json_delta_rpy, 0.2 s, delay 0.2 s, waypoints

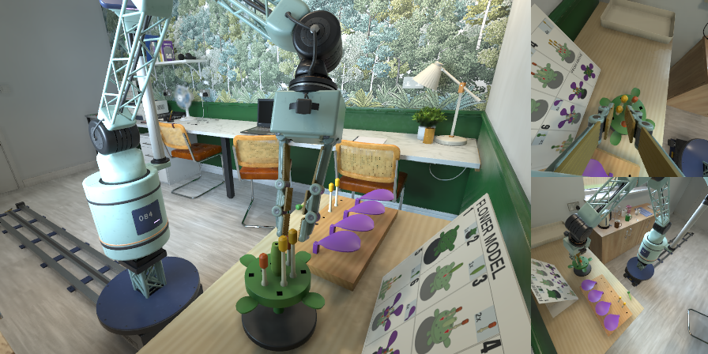R 928 -165 223, 6 -41 -91, -99 -16 0, 28. Camera 1133 -546 493, -53 76 -37, 83 56 -4

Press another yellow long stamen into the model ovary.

{"arm": {"position": {"x": -16.7, "y": 61.0, "z": 50.0}, "rotation": {"roll": 0.1, "pitch": -0.2, "yaw": 9.4}}}
